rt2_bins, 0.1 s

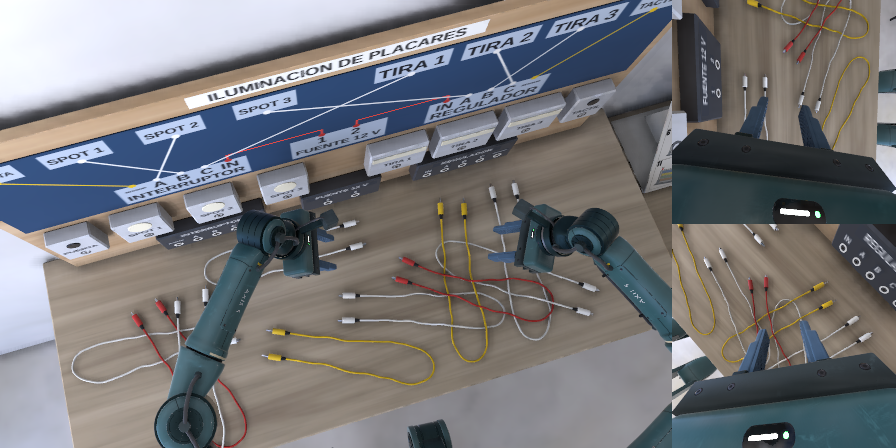R 511 -310 167, 25 42 -87, 86 -51 0, 44. L 582 4 169, -9 -49 -87, -98 19 0, 44. Base. Camera 334 63 1269, 26 -8 -96, -27 -96 0

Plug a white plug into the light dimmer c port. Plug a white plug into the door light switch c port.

0 133 124 124 130 127 114 154 131 124 124 123 129 139 153 128 128 128
